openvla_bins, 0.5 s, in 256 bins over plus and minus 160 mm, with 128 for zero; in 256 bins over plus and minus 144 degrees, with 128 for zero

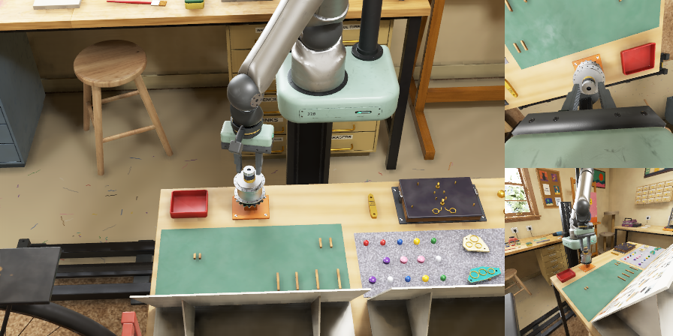R -8 -1 1585, 3 70 71, -98 -10 14, 34. Base. Camera 1266, -3 -70 -71

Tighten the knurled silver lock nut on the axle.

128 128 128 127 102 102 74 128 128 128
